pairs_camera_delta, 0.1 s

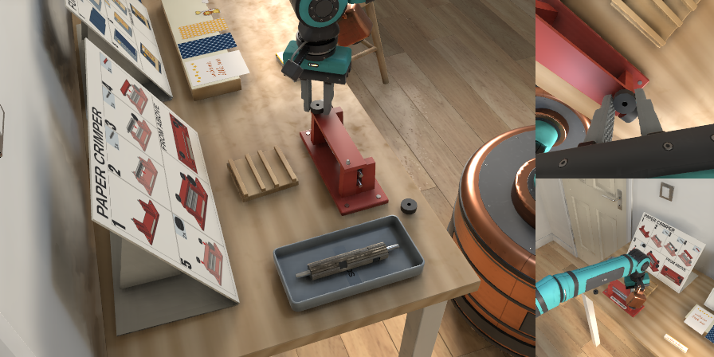R 93 -136 1044, 7 69 72, -94 -19 28, 27. Camera 765, -7 -69 -72

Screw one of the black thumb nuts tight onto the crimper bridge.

position x=+0 y=+0 z=+0 rotation rx=+2.1 ry=+21.8 rz=+22.0 grip=-11
